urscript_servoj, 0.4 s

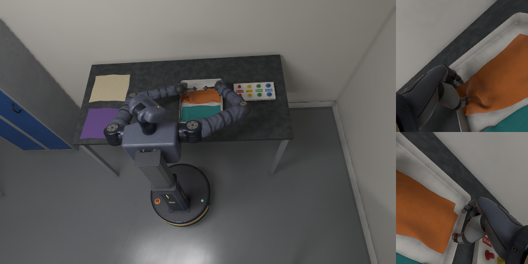R joints 75 64 -98 94 48 -43 50, 588 -380 49, 1 -7 -100, 100 -1 1, 39, tips 15 9 125, 15 84 125, 7 43 74, -10 41 66, -21 40 59. L joints 70 -4 -90 70 34 -76 81, 581 -125 55, 0 0 -100, -100 1 0, 22, tips 15 -21 125, 15 -72 125, 6 -44 74, -10 -40 66, -21 -39 60. Torso joints 751. Base. Camera -626 -380 1734, 46 9 -88, 1 -100 -9
servoj([1.3113, 1.1172, -1.7120, 1.6319, 0.8436, -0.7467, 0.8770]) # right
rq_move(151) # right
set_thumb([0.015, 0.009, 0.125]) # right
set_index([0.015, 0.084, 0.125]) # right
set_middle([0.007, 0.043, 0.074]) # right
set_ring([-0.010, 0.041, 0.066]) # right
set_little([-0.021, 0.040, 0.059]) # right
servoj([1.2157, -0.0629, -1.5754, 1.2257, 0.5885, -1.3210, 1.4096]) # left
rq_move(197) # left
set_thumb([0.015, -0.021, 0.125]) # left
set_index([0.015, -0.072, 0.125]) # left
set_middle([0.006, -0.044, 0.074]) # left
set_ring([-0.010, -0.040, 0.066]) # left
set_little([-0.021, -0.039, 0.060]) # left
set_torso([0.751])
set_base([0.000, 0.000, 0.0000])

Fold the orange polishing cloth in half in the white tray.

servoj([1.2885, 1.0158, -1.6955, 1.5185, 0.7415, -0.7501, 0.9089]) # right
rq_move(193) # right
set_thumb([0.015, 0.018, 0.125]) # right
set_index([0.015, 0.074, 0.125]) # right
set_middle([0.007, 0.043, 0.075]) # right
set_ring([-0.010, 0.040, 0.066]) # right
set_little([-0.021, 0.039, 0.060]) # right
servoj([1.1975, -0.0733, -1.5829, 1.1936, 0.5739, -1.2962, 1.4075]) # left
set_middle([0.006, -0.043, 0.073]) # left
set_base([0.000, 0.000, 0.0002])
